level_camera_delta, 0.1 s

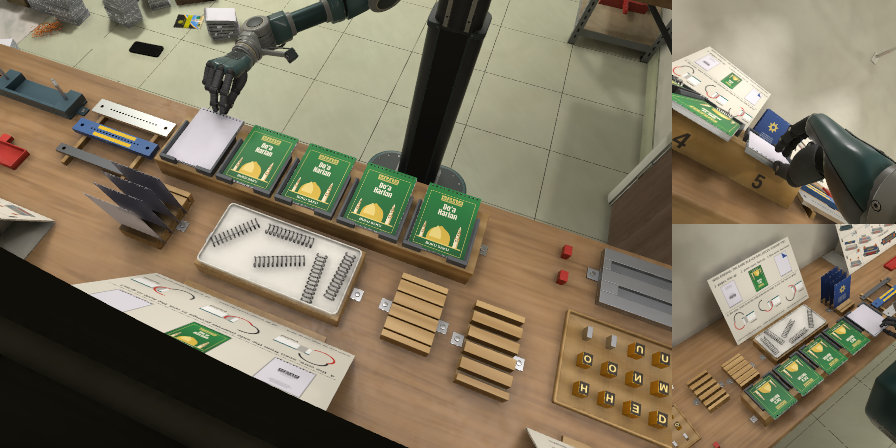R -251 738 718, -31 59 -75, -22 -81 -54, 11, tips 15 34 124, 23 59 125, 7 60 125, -10 41 66, -21 39 60. Base. Camera 817, 1 87 49, 100 -1 0

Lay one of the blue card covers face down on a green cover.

R502490507501500500499t500500499i500500500m500499500r500500499l500500500 B500500500
